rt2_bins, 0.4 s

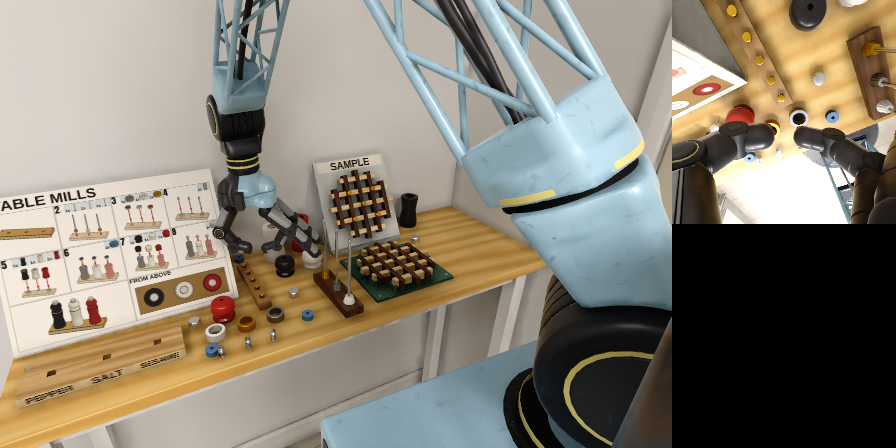R 644 201 136, -2 -4 -100, -42 -91 4, 18, tips 0 -22 158, 30 122 160, 0 20 160, -30 124 157. Base. Camera -74 313 547, 83 -34 -44, -38 -93 -1

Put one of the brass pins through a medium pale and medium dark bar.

0 129 129 70 128 127 127 224 128 128 128 128 128 128 128 128 128 128 128 128 128 128 128
